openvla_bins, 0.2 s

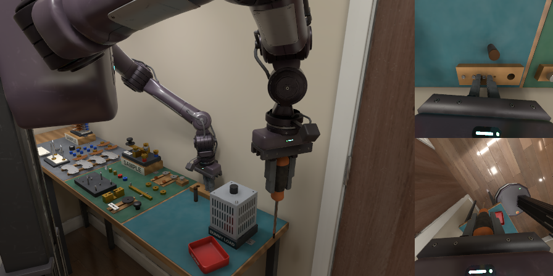R 147 96 624, 1 93 36, -94 13 -31, 29. L 10 201 1199, 10 90 43, -68 -25 69, 14. Base. Camera 647, -1 -93 -36

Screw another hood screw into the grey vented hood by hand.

128 128 128 128 128 128 1 128 128 128 128 128 128 0 128 128 128
